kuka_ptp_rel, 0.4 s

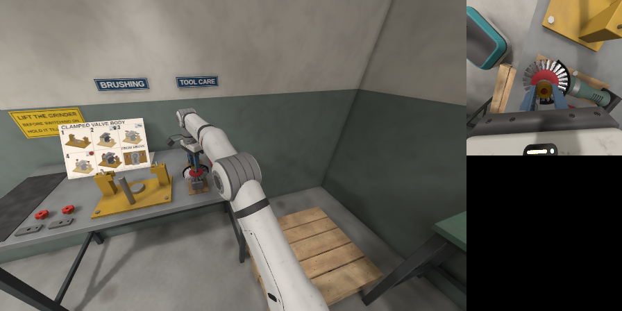R joints -39 46 44 0 91 -104, 590 427 947, -1 -1 -100, 61 80 -1, 31. Torso joints 312. Base. Camera 13 163 1367, 85 12 -52, 14 -99 0

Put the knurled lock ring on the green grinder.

PTP_REL {A1 -0.01, A2 -0.04, A3 0.61, A4 0.00, A5 -0.58, A6 0.01}
GRIP(0.3)
